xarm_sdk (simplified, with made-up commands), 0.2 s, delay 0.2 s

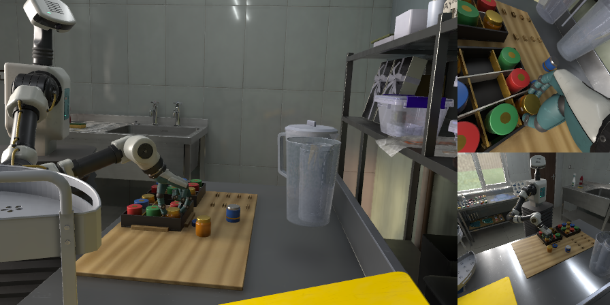R 438 -333 868, 2 0 -100, 93 37 2, 39, tips 15 18 124, 24 72 125, 6 73 125, -10 41 56, -22 41 52. Base. Camera 370 -1476 1253, 20 96 -18, 98 -19 3
arm.set_servo_cartesian([438.5, -333.0, 867.7, 179.1, 0.1, 111.8])
arm.set_gripper_position(345)
arm.move_thumb(14.7, 18.4, 124.1)
arm.move_index(23.9, 72.2, 125.4)
arm.move_middle(6.0, 72.6, 125.1)
arm.move_ring(-10.1, 41.1, 56.3)
arm.move_little(-21.7, 41.4, 51.5)
base.move(0.0, 0.0, 0.0)

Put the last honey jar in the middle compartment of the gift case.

arm.set_servo_cartesian([455.7, -347.3, 899.2, 179.1, 0.1, 112.3])
arm.set_gripper_position(477)
arm.move_thumb(14.9, 11.2, 124.1)
arm.move_index(24.0, 80.9, 125.4)
arm.move_middle(6.0, 81.3, 125.2)
arm.move_ring(-10.0, 40.4, 64.5)
arm.move_little(-20.9, 38.4, 56.5)
